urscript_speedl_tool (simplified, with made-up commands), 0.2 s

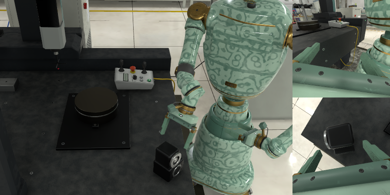R 140 917 992, -30 90 -32, -75 -1 66, 110. L 449 1031 1195, -70 7 71, 70 27 66, 110. Camera 1093, 2 58 81, 100 -3 0

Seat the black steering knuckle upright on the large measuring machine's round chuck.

right: speedl(in_tool([0.003, 0.000, 0.167, -0.06, -0.01, 0.10]), a=5)
right: rq_move(0)
left: speedl(in_tool([0.000, 0.000, 0.000, 0.00, 0.00, 0.00]), a=5)
left: rq_move(0)
